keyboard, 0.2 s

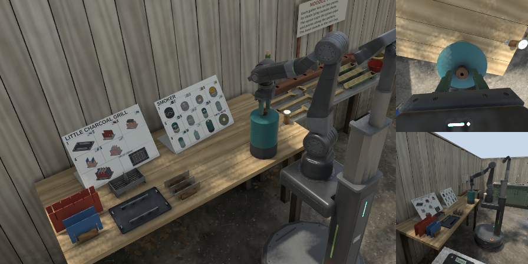R 243 1064 1573, 0 100 0, 65 0 76, 49. Base. Camera 1331, -5 60 80, 100 8 0

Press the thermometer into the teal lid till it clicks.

> d3 r31 w8 e1 z19
